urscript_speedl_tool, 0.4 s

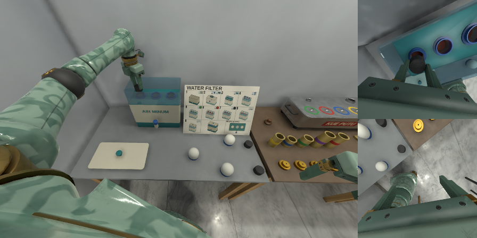R 420 367 85, 0 100 0, 91 0 -41, 110. L -225 361 573, 1 100 0, 80 -1 -61, 41. Base. Head 24 48. Camera 638, 0 74 67, 100 0 0

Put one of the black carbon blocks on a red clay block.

speedl(in_tool([0.000, 0.000, 0.000, 0.00, 0.00, 0.00]), a=5) # right
rq_move(0) # right
speedl(in_tool([0.000, -0.001, 0.018, 0.00, 0.00, 0.00]), a=5) # left
rq_move(184) # left
set_base([0.000, 0.000, 0.000])
set_head([0.00, 0.00])
